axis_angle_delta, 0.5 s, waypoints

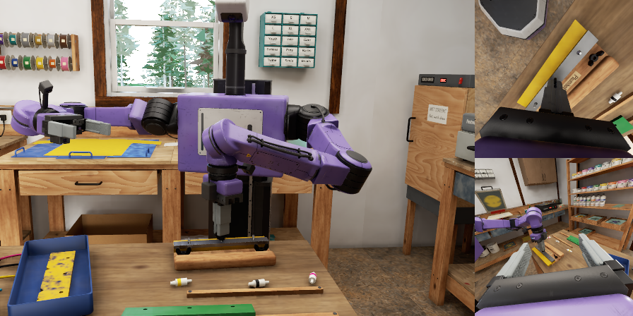R 481 -266 274, 32 95 -7, 95 -31 5, 94. L 480 50 59, 0 0 -100, 70 71 0, 3. Camera 1385 232 413, -97 -16 -20, -17 99 2

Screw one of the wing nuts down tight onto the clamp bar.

right position: 0.0 0.0 0.0
left position: 0.0 0.0 -0.4; rotation: 0.00 0.00 -1.00 17.5; gripper: 0.0
